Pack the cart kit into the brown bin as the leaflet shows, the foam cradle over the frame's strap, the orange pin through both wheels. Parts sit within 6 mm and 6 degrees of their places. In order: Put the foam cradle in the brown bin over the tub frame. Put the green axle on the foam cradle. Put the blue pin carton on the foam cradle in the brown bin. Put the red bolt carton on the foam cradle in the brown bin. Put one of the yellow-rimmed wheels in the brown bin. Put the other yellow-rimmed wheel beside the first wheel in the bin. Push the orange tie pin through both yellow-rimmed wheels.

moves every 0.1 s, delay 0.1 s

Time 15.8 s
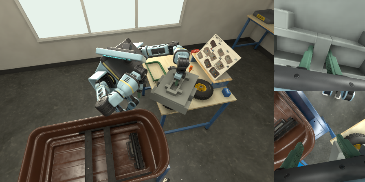C550 R507727429500600500518500598080e453693376 L582731455500600500551500586029e580696529

B502488473
B503483461
B503478451
B503475443
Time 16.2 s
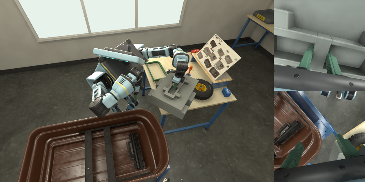C550 R496727419500600500527500596080e435693371 L574731439500600500558500581029e578696509

B503472436
B503470430
B503468426
B503467422
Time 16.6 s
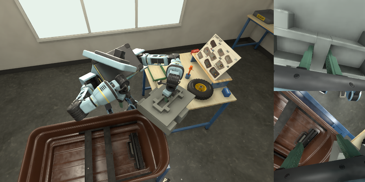C550 R471727402500600500545500589080e399693367 L551731406500600500573500568029e568696472

B503466421
B503466422
B503467424
B503468427
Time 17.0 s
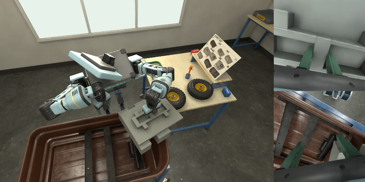C550 R436727389500600500565500576080e358693371 L514731373500600500587500549029e547696434

B503471432
B503474438
B502477445
B502481455
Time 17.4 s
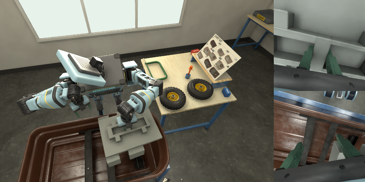C550 R405727384500600500579500561080e327693382 L479731354500600500595500530029e525696408

B502485465
B502489475
B501494486
hold
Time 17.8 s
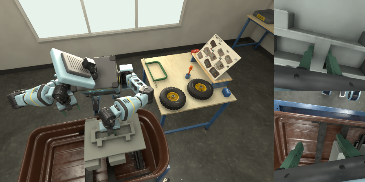C550 R390727384500600500585500553080e314693388 L460731347500600500598500521029e513696398

hold
hold
hold
hold
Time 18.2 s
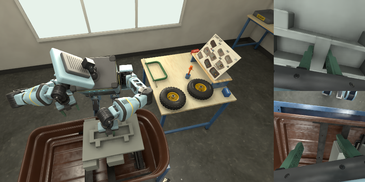C550 R390727385500600500585500553080e315693388 L460731347500600500598500521029e514696398

L502509501
L504521501500499501500
L507534502500498501500
L507541502501498501500
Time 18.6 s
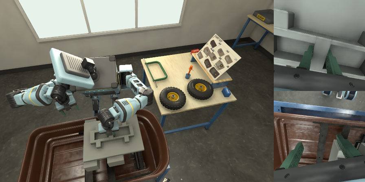C550 R390727385500600500585500553080e315693388 L461737347500600499598501522029e517701398

L506542502e513519501
L505540502500499500500e511518501
L503535501500499500500e507515500
L502532501
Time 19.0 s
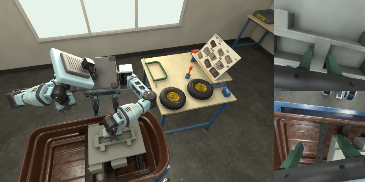C550 R390727385500600500585500553080e315693388 L464756348500600500597500524029e522709398

L501523500
L500515500
L500507500
hold
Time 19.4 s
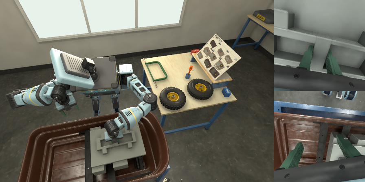C550 R390727385500600500585500553080e315693388 L464765348500600501597500524029e523713398

hold
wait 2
L500506501
L500512501
L501515501
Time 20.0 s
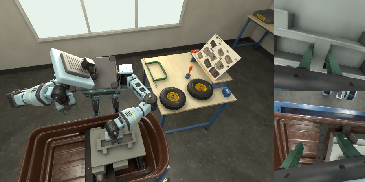C550 R390727385500600500585500553080e315693388 L464767348500600501597500524029e523714398

L500514500
L500513500
L500510500
L500506501
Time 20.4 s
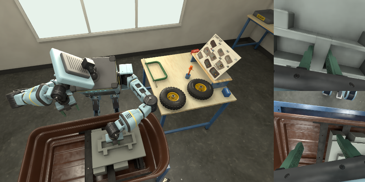C550 R390727385500600500585500553080e315693388 L464773348500600501597500524029e524717397

hold
hold
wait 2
L501509499
L501520499500501500500
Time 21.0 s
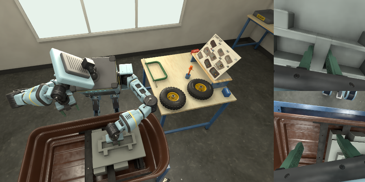C550 R390727385500600500585500553080e315693388 L464775349500600501597500524029e524718397

L501526500e500511499
L500526500e501510500
L499522500499500501500e501510500
L499517500e499508499
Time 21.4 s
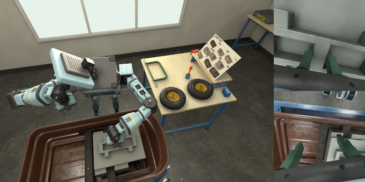C550 R390727385500600500585500553080e315693388 L465786348500600501597500523029e524724397

L500512500
L500511501
L500507502
hold
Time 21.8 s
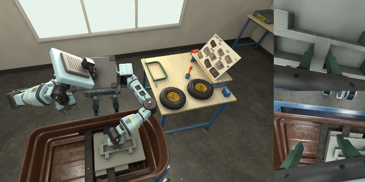C550 R390727384500600500585500553080e315693388 L465791348500600499597501523029e523725397

hold
L499499503
L499497504
L499496505
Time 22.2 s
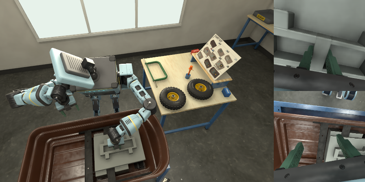C550 R390727384500600500585500553080e315693388 L465790348500600499597501523029e524725397

L499497506
L499499506
L500502506
L500504506
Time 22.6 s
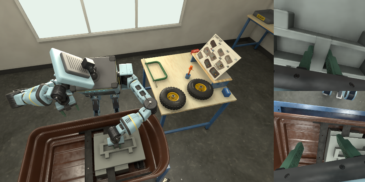C550 R390727384500600500585500553080e315693388 L465790348500600497597501523029e524725397

L499506506
L499506506
L499506506503500500500
hold
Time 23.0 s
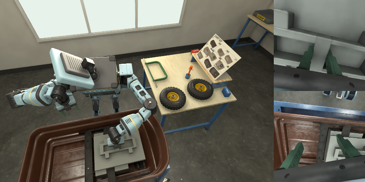C550 R390727384500600500585500553080e315693388 L465790348500600498597501523029e524725397

hold
L499501507
L499498507
L499497508504500500500
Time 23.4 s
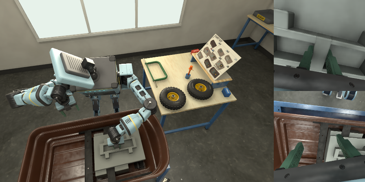C550 R390727384500600500585500553080e315693388 L464790348500600497597500523029e524725397

L499497508
L499500508505500501500
L499504507
L499507506
